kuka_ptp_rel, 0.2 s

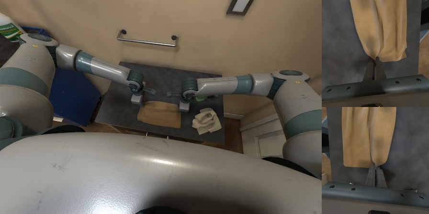R joints 65 26 -103 117 58 -80 9, 423 -70 774, 1 0 -100, 100 -4 1, 4. L joints 72 39 -113 121 59 -70 -2, 426 179 773, -1 1 -100, -100 3 1, 6. Torso joints 769. Base. Camera 114 10 1471, 41 6 -91, 15 -99 0

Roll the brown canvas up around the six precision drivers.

R: PTP_REL {A1 -0.06, A2 -0.05, A3 -0.03, A4 -0.08, A5 -0.06, A6 0.03, A7 0.00}
R: GRIP(2.2)
L: GRIP(6.5)
